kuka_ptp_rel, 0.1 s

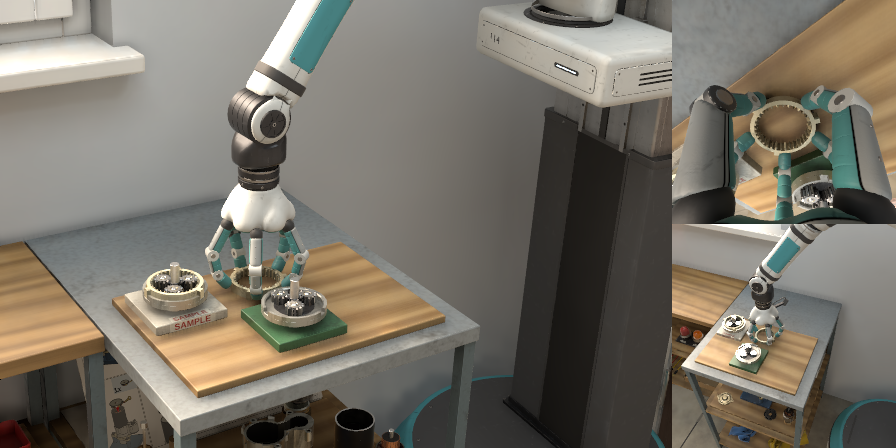R joints -6 62 84 0 35 -92, 651 59 33, 0 0 -100, -12 99 0, 77, tips 0 -47 146, 43 -14 146, 27 37 146, -27 38 146, -45 -15 146. Torso joints 777. Camera 1293 1396 812, -45 -78 -42, -87 48 4

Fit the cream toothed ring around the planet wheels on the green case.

PTP_REL {A1 -0.87, A2 -2.16, A3 0.78, A4 -0.01, A5 1.41, A6 4.05}
GRIP(61.6)
SET_little({little_x 1.0, little_y 0.6, little_z -0.3})
